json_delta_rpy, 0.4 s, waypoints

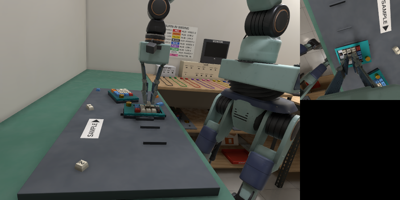R 434 -117 87, 1 0 -100, 92 -39 1, 13. Camera 748 374 253, -52 -80 -29, -85 52 10

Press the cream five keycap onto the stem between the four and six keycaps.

{"arm": {"position": {"x": 0.8, "y": 0.0, "z": -13.0}, "rotation": {"roll": 0.0, "pitch": 0.0, "yaw": -0.1}, "grip": 0.00}}
